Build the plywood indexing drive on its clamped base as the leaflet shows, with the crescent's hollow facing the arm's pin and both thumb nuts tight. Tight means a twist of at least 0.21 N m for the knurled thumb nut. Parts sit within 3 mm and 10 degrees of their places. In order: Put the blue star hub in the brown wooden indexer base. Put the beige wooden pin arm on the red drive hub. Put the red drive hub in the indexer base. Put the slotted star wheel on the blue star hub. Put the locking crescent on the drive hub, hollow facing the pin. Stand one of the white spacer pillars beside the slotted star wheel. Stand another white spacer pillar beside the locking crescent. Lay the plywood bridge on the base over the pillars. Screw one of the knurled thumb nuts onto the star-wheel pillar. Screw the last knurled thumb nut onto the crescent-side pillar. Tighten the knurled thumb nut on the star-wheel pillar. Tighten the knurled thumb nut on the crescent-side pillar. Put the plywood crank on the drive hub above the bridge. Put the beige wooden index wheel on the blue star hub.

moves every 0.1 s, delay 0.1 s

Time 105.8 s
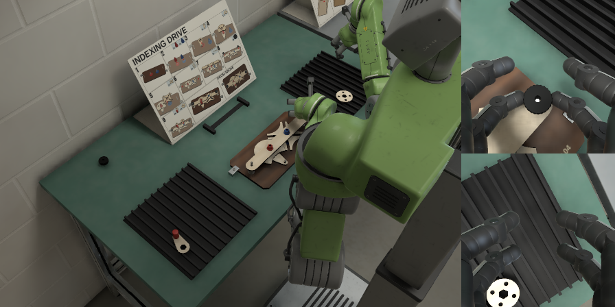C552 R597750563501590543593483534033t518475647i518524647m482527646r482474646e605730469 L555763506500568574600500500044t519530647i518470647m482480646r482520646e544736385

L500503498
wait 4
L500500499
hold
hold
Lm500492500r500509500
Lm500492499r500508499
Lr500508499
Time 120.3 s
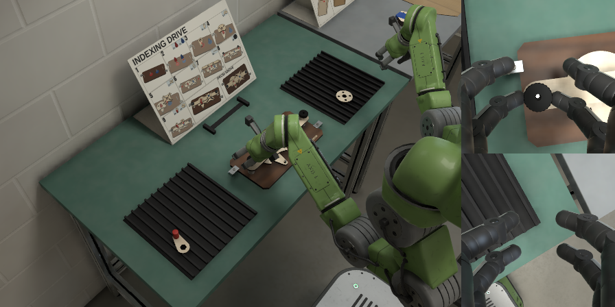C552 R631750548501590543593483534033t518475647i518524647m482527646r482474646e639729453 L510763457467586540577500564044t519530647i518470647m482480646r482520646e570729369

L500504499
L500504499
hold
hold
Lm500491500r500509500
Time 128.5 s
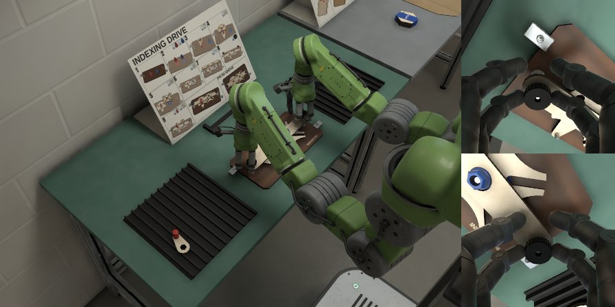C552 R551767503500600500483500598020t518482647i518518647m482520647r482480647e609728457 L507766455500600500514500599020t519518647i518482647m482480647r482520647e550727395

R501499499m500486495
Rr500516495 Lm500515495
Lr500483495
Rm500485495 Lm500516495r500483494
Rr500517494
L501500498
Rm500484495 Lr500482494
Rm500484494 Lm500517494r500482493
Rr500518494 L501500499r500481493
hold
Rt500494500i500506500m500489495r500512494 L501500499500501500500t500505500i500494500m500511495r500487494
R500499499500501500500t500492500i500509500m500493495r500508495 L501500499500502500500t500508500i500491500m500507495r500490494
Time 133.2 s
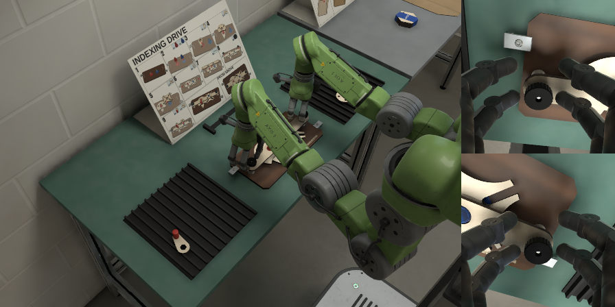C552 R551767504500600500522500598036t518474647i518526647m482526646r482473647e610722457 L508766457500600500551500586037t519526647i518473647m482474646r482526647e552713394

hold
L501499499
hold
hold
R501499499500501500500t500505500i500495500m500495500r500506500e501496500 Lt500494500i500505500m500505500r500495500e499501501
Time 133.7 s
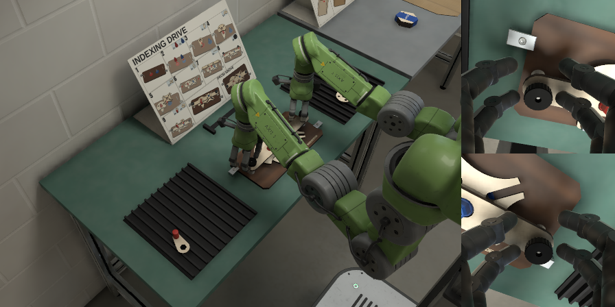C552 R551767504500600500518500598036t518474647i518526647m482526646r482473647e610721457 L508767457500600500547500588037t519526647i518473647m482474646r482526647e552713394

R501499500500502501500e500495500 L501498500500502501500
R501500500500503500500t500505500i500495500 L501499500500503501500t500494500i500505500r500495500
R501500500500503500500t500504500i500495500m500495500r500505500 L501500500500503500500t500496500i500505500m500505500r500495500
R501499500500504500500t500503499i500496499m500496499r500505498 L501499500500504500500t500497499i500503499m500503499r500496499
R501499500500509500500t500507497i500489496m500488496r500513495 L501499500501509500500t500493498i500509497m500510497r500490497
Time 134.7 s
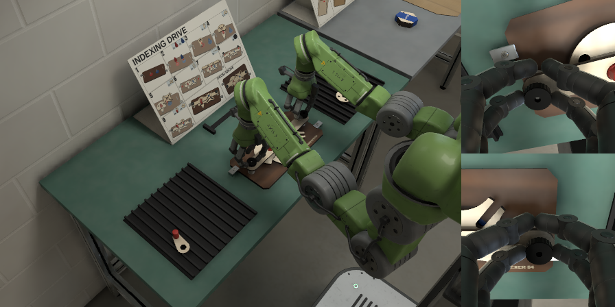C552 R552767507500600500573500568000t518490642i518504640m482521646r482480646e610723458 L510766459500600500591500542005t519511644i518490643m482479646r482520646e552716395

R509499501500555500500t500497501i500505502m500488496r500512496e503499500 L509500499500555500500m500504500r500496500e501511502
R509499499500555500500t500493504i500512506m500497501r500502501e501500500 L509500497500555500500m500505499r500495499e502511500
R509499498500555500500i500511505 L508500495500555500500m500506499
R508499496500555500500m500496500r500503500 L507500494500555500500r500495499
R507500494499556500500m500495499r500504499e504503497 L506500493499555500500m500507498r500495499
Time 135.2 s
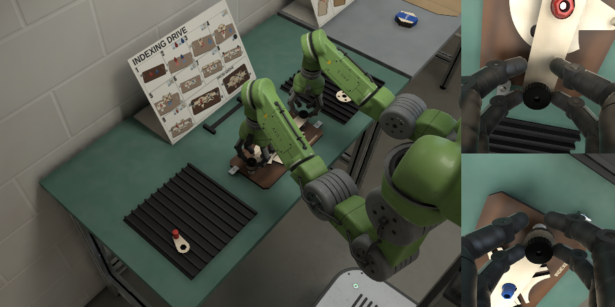C552 R557766508499600500596501471016t518483646i518515646m482522647r482479647e613725458 L515766458500600501582501442020t519518647i518482647m482479648r482520647e554722394

R506500493499555500500m500494499r500505499e504499496 L505500492499555500500r500494499e502504496
R505500492500555499500m500493499e504500495 L503500491500556500500m500508497e502501494
R503500491500555500500r500506499e503501495 L501500490500555500500m500508497r500494498e501501494
R502500490500555500500m500492498r500506498e503501495 L500500490500555500500m500509497r500493498e501501495
R500500491500555500500m500492498r500507498e501500496 L498500491499555500500e500500496
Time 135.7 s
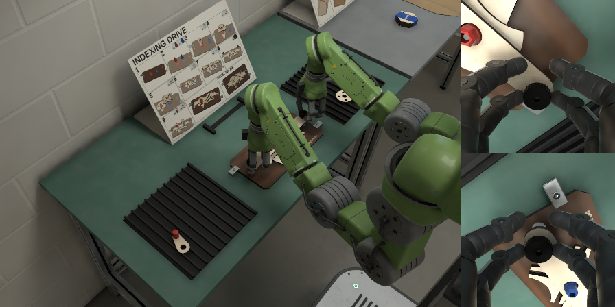C552 R560766504499600500522500402020t518482647i518518647m482521648r482479648e616726455 L516766454500600501491501400020t519518647i518482647m482479647r482520648e556725391

R498500491499556500500m500492498e500500497 L496500492499555500500m500510497r500493498e499500498
R496500492499556500500m500491497r500508497e498500498 L495500493500556500500e498500498
R495500493500556500500e497501499 L494500494500556500500m500511496r500492497e497501499
R494500494500555500500m500491497r500509497e496500500 L493500496499555500500e496500501
R493500495500555500500m500490497e495498501 L492500497499555501500r500491497e495500502
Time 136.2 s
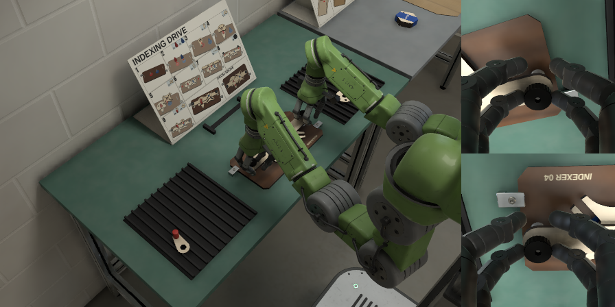C552 R558767500500600500426500433020t518482647i518518647m482520647r482479647e616727453 L514767451500600501409501458020t519518647i518482647m482480647r482521647e556725389

R492500497500555500500r500510497e494499502 L492499499500556501500m500511497r500490497e495500503
R492500499500556501500m500490497r500511497e493500504 L492499500500556500500e494499504
R493500501500556501500e493500504 L493500502500555500500r500489497e494498506
R493499502500555501500r500512497 L494500504500555501500m500511496
R494500503500555501500m500489496r500512496e492503506 L495499505500556501500r500488496e495501507
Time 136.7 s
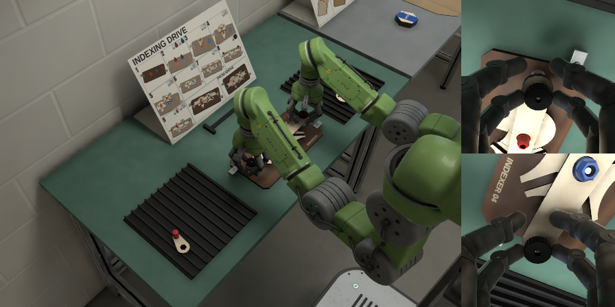C552 R554767499500600500405500530020t518482647i518518647m482520647r482479647e613726454 L510767451501600500419500558020t519518647i518482647m482481647r482521647e553725391

R495500505500555501500r500513496e492503507 L497499507500556500500m500512496e497498504
R496500506500555501500 L498500507500555500500r500487496
R497499506500552501500m500488496r500514496 L500499507500551501500
R499499504500532500500 L501499504500532501500r500486496
R500499501500511500500r500514496 L501500501501511500500
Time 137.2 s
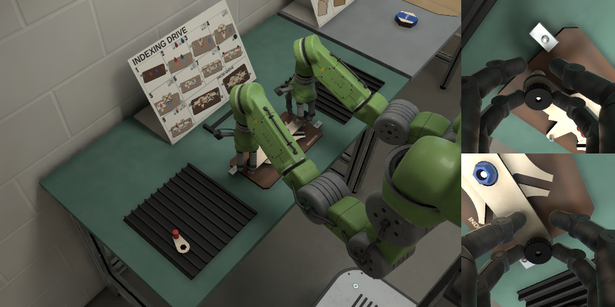C552 R551767502500600500477500597020t518482647i518518647m482520647r482479647e609729457 L508767455500600500508500600020t519518647i518482647m482481647r482521647e551726395

Rm500487496r500515496 Lm500513496r500486495
Rr500515495 Lr500486495
R501500499t500497500i500503500m500489496r500513496 L500499499500500500500t500503500i500497500m500511496r500488496
R501500499500500500500t500491500i500508500m500495496r500507496 L500499499500501500500t500509500i500492500m500505497r500494496
R500500499500501500500t500492500m500496496r500505496 L501500499500502500500i500492500m500503497r500495497
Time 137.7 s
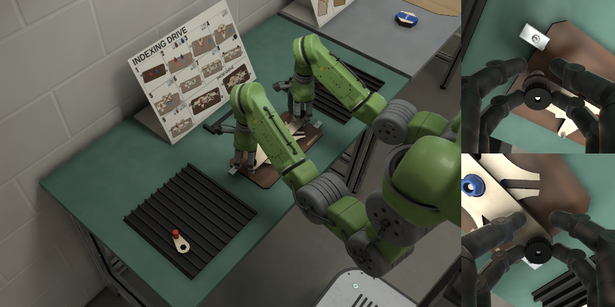C552 R551767503500600500487500599021t518481647i518519647m482520647r482480647e609729458 L508767456500600500518500598021t519518647i518481647m482480647r482520647e550727395

R500499500500502500500m500497497r500504496 Lm500502497r500496497
Rm500498498r500503497 Lm500501498r500497498
R501498499500497501500m500499499r500503498 L500498499500497500500m500501499r500498498
R501498497500490501500m500500499r500502499 L500498497500491500500m500500499r500499499
R502498495501472500500m500501500 L501498494500473500500m500499500r500500499e500500497
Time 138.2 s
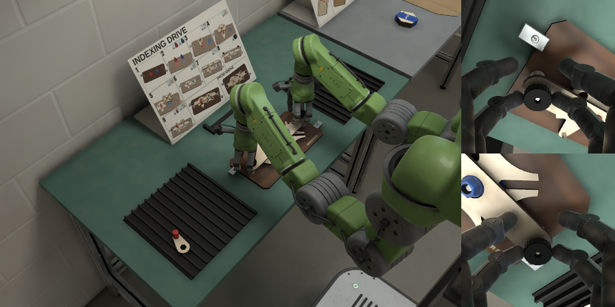C552 R551767503500600500487500599036t518474647i518526647m482521645r482478645e609730458 L508767456500600500518500598037t519527647i518474647m482479645r482521645e550727395

R504499493501454499500m500502501r500501500 L502499492500454500500m500498500r500501500
R505500492500446499500m500503502r500500501 L503500491500445500500m500498501r500501500
R507500493500445500500m500504502r500499501 L504500491500444500500m500497502r500501501
R508499495500444500500r500498501 L506499493500445500500m500497502r500502501
R508499496500444500500r500497501 L507499494500445500500r500502501
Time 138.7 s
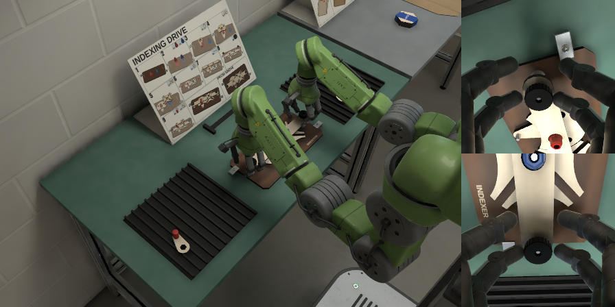C552 R553767500500600500419500559037t518474647i518526647m482524646r482477645e612726455 L508767452500600500441500581037t519527647i518474647m482476646r482523645e552724391

R509500498500445500500r500497501 L508500496500445500500m500499500r500502501
R509500500500445499500m500501500 L509500497500444499500r500502501
R509499502500445499500 L509499499500444499500
R508499503500444500500r500499500 L509499501500445500500e503497499
R507500504500444500500e503496501 L509500502500445500500e503501501
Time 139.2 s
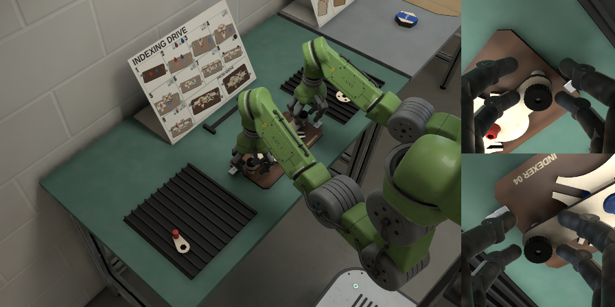C552 R557767499500600500409500459037t518474647i518526647m482526647r482474647e616722452 L513767450500600500401500488037t519527647i518474647m482474646r482526646e556718388

R506500506500444500500e500501503 L508500504500444500500e501500502
R504499507501445500500e499500504 L506499505500444499500e500499504
R502499507501444500500e498499504 L504499507500444500500e499498505
R501499507500444500500e497498505 L503499507500444500500e499497506
R500499507500444500500e498500504 L502499507501444500500e498496506
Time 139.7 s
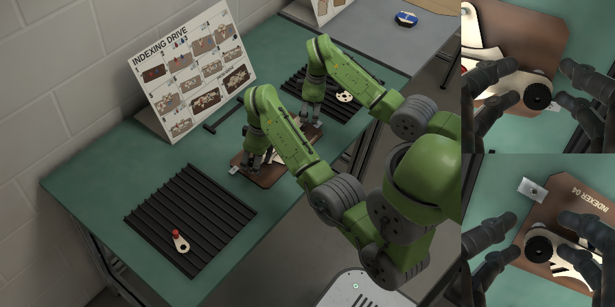C552 R560767503500600500492500400037t518474647i518526647m482527647r482474647e617721453 L516767453500600500461500408037t519527647i518474647m482474646r482526647e557718389

R497499507501444500500e498502503 L500499508501444500500e497492506
R496499506501444500500e496502503 L499500507501444500500e496495507
R494499505501444500500e496501503 L496499506501444500500e495495507
R493500504500444499500e496502503 L495499505500444500500e495493507
R492498502500445500500e494501504 L494499504500445500500e494495506
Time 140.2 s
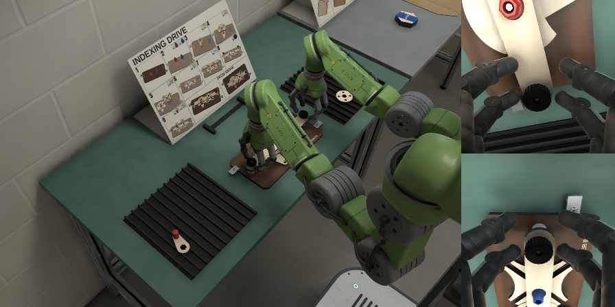C552 R558767507500600500583500444037t518474647i518526647m482527647r482474647e615721456 L516767457500600500562500422037t519527647i518474647m482474646r482526647e556715392

R492499500500445500500e496502503 L493500502501445500500e495496505
R493499498500444500500e496502502 L492499501501444500500e495498503
R493499497501444500500e496502502 L492498499501444500500e495497503
R493499495501444500500e497502501 L493500497500445500500e496499502
R494498493500444500500e497501500 L493498496500445500500e496498501
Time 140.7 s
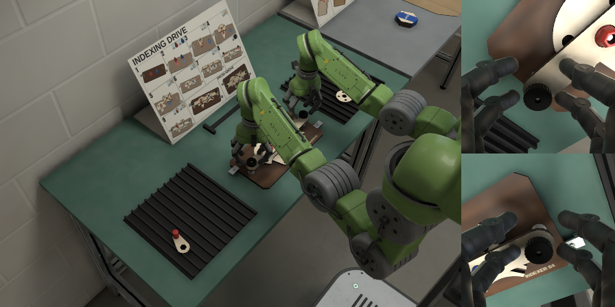C552 R553767507500600500589500545037t518474647i518526647m482527647r482474647e611721458 L511767459500600500599500516037t519527647i518474647m482474646r482526647e553713394

R496499492500445500500e496501500 L494499494500444500500e497499499
R497499492500449500500e498501501 L495499493500448501500e498500498
R499500494500468500500 L498500495500468500500
R500500498500488500500 L500499498500489500500
hold
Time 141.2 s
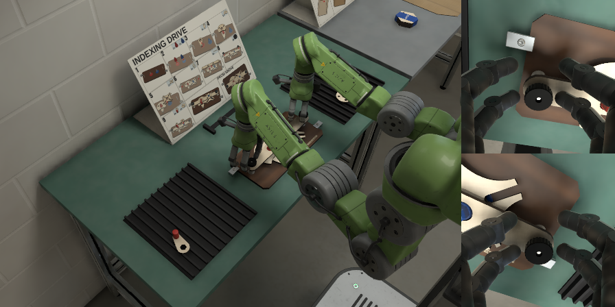C552 R551767504500600500519500598037t518474647i518526647m482527647r482474647e610722457 L508767457500600500548500588037t519527647i518474647m482474646r482526647e552712393

Re504474497
R501499499
hold
R501499498500501500500t500506500i500495500m500495500r500505500 Lt500495500i500505500m500505500r500495500
R501499499500502500500e500495500 L501499499500501500500e499501501
R501499499500502500500t500505500i500495500m500495500r500505500 L501499500500502500500t500495500i500505500r500495500e499501501
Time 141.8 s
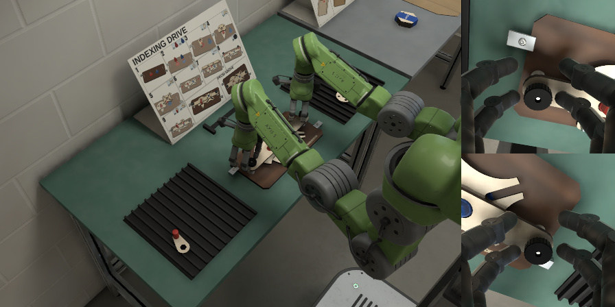C552 R551767504500600500518500598035t518475647i518525647m482526647r482474647e610721457 L508767457500600500547500588035t519526647i518474647m482475646r482525647e552712394

R501499500500502500500t500504500i500495500m500495500r500505500 L501500500500503500500t500495500i500505500m500505500r500495500e500501501
R501499500500503500500t500503499i500495499m500496499r500504499 L501500500501504500500t500497499i500504499m500504499r500495499e500501501
R501499500500505500500t500508497i500489496m500489496r500511496 L501499500501505500500t500492497i500512496m500512496r500487496
R502499501500518501500t500511495i500484493m500483493r500517493 L502499501500517500500t500488495i500518492m500520492r500480492
R503499504501538501500t500508497i500489496m500485495r500515495 L505500503500537501500t500491496i500514494m500518493r500482492
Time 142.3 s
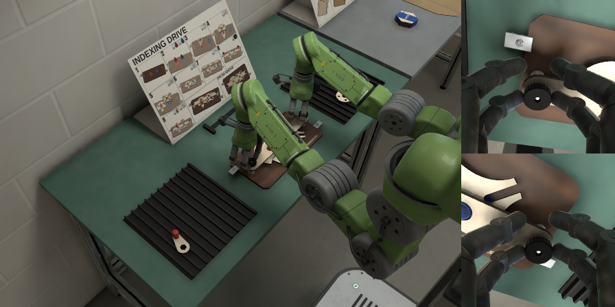C552 R551767504500600500524500597017t518483646i518516646m482521646r482479646e610720457 L508767457500600501553499585018t519517646i518483646m482479646r482521647e552713394

R505499506500551500500t500502500i500496499m500487496r500512496 L507499504500551501500t500497499i500505498m500515495r500484494
R507499505500555500500t500491504i500512505m500498501r500502501 L508499503500555500500t500509504i500487506m500502501r500498501
R508499503500555500500m500497501e502500502 L508499501500555500500m500503501e501513503
R508499502500555500500e503499501 L509499499500555500500e500510501
R509500500500555500500m500495500r500504500e501500501 L509500498500555500500r500496499e502511500
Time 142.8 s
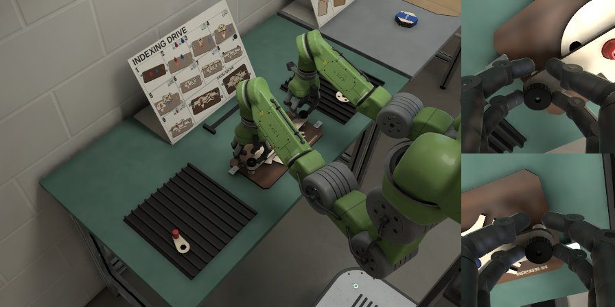C552 R554767507500600500591500542015t518484646i518514645m482521647r482479647e611723458 L511766459500600500599500512014t519516646i518486645m482479647r482521647e553717395

R509500499500555500500m500495499 L509500496500555500500m500505499r500495499
R509500497500555500500m500494498r500505499 L508500494499555500500
R508500495500555500500m500494498e504507498 L506500494499555500500m500506498e501503500
R507500494500556500500m500493498r500506498 L505500492500556500500m500507498r500495498
R506500493500555500500m500493498e504499496 L504500491500555500500m500507498r500494498e501512496
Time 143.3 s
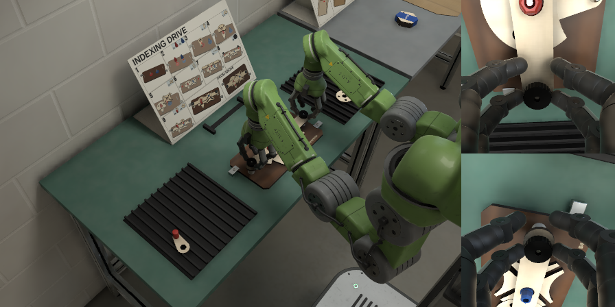C552 R558767507499600500582501442020t518482647i518518646m482521648r482479648e614726457 L515767457500600500560500420020t519518646i518482646m482479648r482521648e555722393

R504500491499555500500r500507498e504496495 L502500491499555500500m500508498e500509497
R503500491499555500500m500492497e503499496 L500500491499555500500r500494498e500502496
R501500491500556500500r500508497e501501496 L499500491500555500500m500509497r500493497e500501496
R499500491500556500500m500492497r500509497e500500497 L497500491500555500500e499502496
R497500491499555500500e499499498 L496500492499555500500m500509497r500492497e498500498
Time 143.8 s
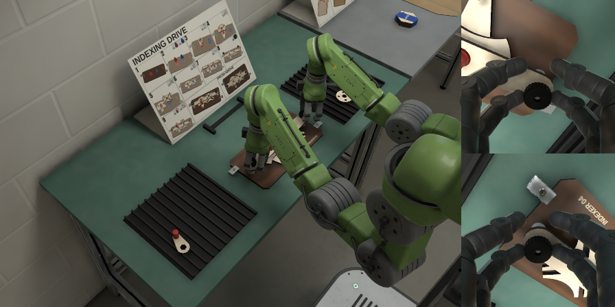C552 R560767503500600500490500400020t518482647i518518646m482520647r482479647e616727454 L516767453500600501461500408020t519518646i518482646m482479647r482520647e556725390

R496500492499555500500m500491497r500509497e498499499 L494500493499556500500m500510497e497499499
R495500493500555500500r500510497e497499499 L493500495500555500500r500491497e496500500
R494499494500556500500m500491497e495500500 L493499496500555500500e496500501
R493499496500556500500m500490497r500510497e494500502 L492499498500556501500m500510497r500490497e495499503
R492499498500555501500r500511497e493499503 L492500500500555501500m500510497e495499504
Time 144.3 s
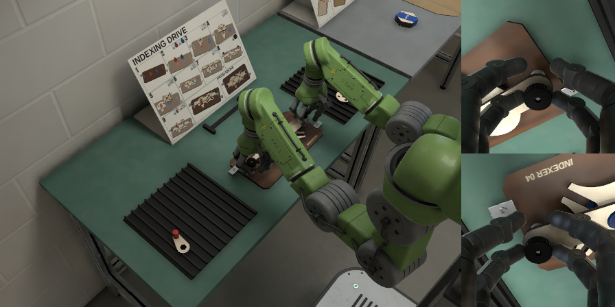C552 R557767499500600500409500459020t518482647i518518646m482520647r482480647e615727453 L513767450501600500401501489020t519518646i518482646m482480647r482521647e555726389

R492499499500555501500m500489497e493501504 L493500502500555501500r500489497e497499503
R493499501500555501500r500512497 L493499503500555501500m500511496
R493500503500555501500e493501505 L494499505500555500500r500488497e496502504
R493500504500555501500m500488496e493500506 L496500506500556500500m500511496e497498504
R495499505500555501500m500488496r500513496 L498500507500555501500m500512496
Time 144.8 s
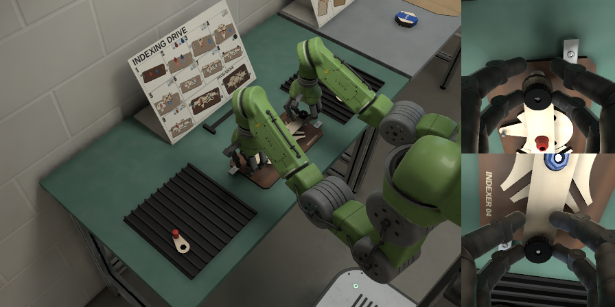C552 R553767500500600500419500559020t518482647i518518646m482520647r482480647e612727455 L508767452500600500441500580020t519518646i518482646m482480647r482520647e552725392

R497499506500556501500 L499499507500555501500r500487496
R498500505500543501500m500487496r500513496 L500499506500543500500
R499500502500520500500r500513496 L501500502500521500500m500512496r500486496
R500499500500505500500 Lm500513496
Rm500486495r500514495 L500499499r500486496
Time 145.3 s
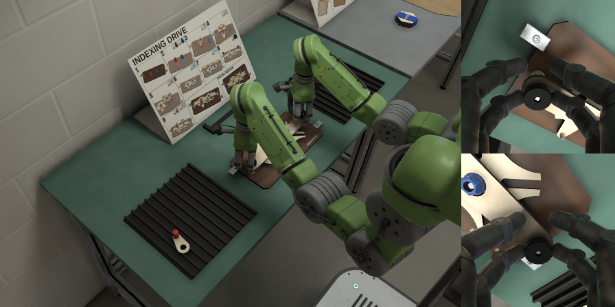C552 R551767503500600500487500599020t518482647i518518646m482520647r482480647e608730458 L508767456500600500517500598020t519518646i518482646m482480647r482520647e550726395

Lm500514496
Rr500515495 Lr500485495
Rm500485495
Lr500484495
Rr500516495 Lm500515496
Rm500484494
Lm500515495
L500500499r500483494
Rr500517494 Lm500516494
Rt500497500i500503500m500487494r500514494 Lt500503500i500497500m500513495r500486494
R500500499500500500500t500492500i500508500m500492495r500508495 L500500499500501500500t500508500i500491500m500507495r500492495
R500500499500501500500i500508500m500494495r500507495 L500500500500502500500t500508500i500492500m500506495r500493495
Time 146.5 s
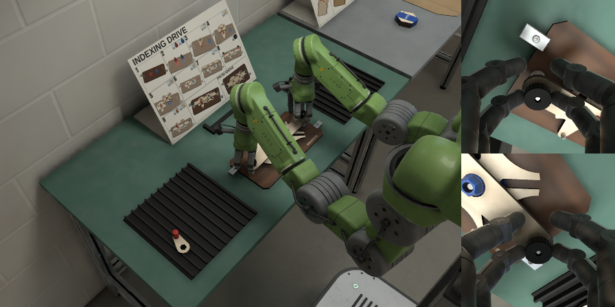C552 R551767503500600500487500599023t518480647i518519646m482520646r482480647e608730458 L508767456500600500518500598023t519520646i518481646m482480647r482520647e550726395

R500499499500502500500m500494496r500506496 L500499500501502500500m500504496r500494496
R500498499m500495497r500505497 Lm500504497r500495497
R500498499501497500500m500496498r500504498 L500498498500497500500m500503498r500496498
R501498497501490500500m500497499r500503499 L500498497500491500500m500503499r500498499
R502498494500472500500m500499500r500502500 L500498495500472500500m500502500r500498499e500501498
